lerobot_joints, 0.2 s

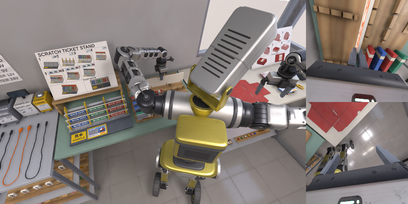R joints 25 104 -5 125 -67 99 -147, 286 -373 277, 0 0 -100, 0 -100 0, 110. L joints 110 41 -124 90 106 -71 158, 492 235 131, 0 0 -100, -90 -45 0, 6. Torso joints 455. Base. Camera -371 97 852, 64 16 -75, 20 -98 -3
{"right_j1.pos": 25.0, "right_j2.pos": 104.0, "right_j3.pos": -4.6, "right_j4.pos": 124.8, "right_j5.pos": -67.3, "right_j6.pos": 99.3, "right_j7.pos": -147.0, "right_grip.pos": 100, "left_j1.pos": 110.2, "left_j2.pos": 40.6, "left_j3.pos": -123.7, "left_j4.pos": 89.8, "left_j5.pos": 106.2, "left_j6.pos": -70.6, "left_j7.pos": 158.3, "left_grip.pos": 5, "t1.pos": 455.1, "forward.pos": 0.0, "left.pos": 0.0, "turn_left.pos": 0.0}

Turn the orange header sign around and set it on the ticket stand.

{"right_j1.pos": 25.4, "right_j2.pos": 104.1, "right_j3.pos": -5.0, "right_j4.pos": 124.8, "right_j5.pos": -67.3, "right_j6.pos": 99.3, "right_j7.pos": -147.1, "right_grip.pos": 100, "left_j1.pos": 117.1, "left_j2.pos": 42.1, "left_j3.pos": -121.9, "left_j4.pos": 94.6, "left_j5.pos": 109.2, "left_j6.pos": -76.3, "left_j7.pos": 152.0, "left_grip.pos": 0, "t1.pos": 455.0, "forward.pos": 0.1, "left.pos": 0.0, "turn_left.pos": 0.0}
